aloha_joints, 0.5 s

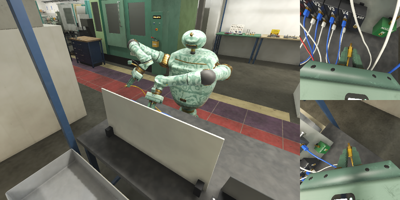R joints 136 40 -118 116 -139 109 -104, 527 -264 257, 49 -42 -76, -65 -76 -1, 15. L joints 111 1 -108 88 -144 89 -108, 574 -47 143, 64 4 -77, 4 -100 -1, 15. Torso joints 305. Base. Camera 1186 427 701, -68 -52 -52, -60 80 -1
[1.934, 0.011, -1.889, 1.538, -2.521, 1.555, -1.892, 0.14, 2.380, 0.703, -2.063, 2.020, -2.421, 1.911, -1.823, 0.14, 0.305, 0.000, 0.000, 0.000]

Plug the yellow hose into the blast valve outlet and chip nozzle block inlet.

[1.754, -0.069, -1.909, 1.151, -2.504, 1.308, -2.037, 0.00, 2.330, 0.707, -2.056, 1.992, -2.435, 1.822, -1.857, 0.00, 0.306, 0.000, 0.000, 0.000]
